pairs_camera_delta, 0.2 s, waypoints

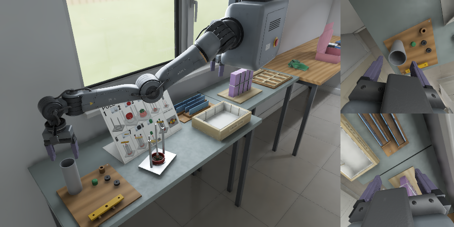R 301 -270 1598, 2 86 51, -36 -47 81, 94. L -406 162 949, 2 87 50, 99 -8 10, 76. Base. Camera 799, -2 -86 -51

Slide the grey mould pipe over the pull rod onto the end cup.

R: position x=+0 y=+0 z=+0 | L: position x=+2 y=+39 z=+23 rotation rx=+0.2 ry=+0.7 rz=+0.3 grip=-25 | base forward=+0 left=+0 turn_left=+0.0
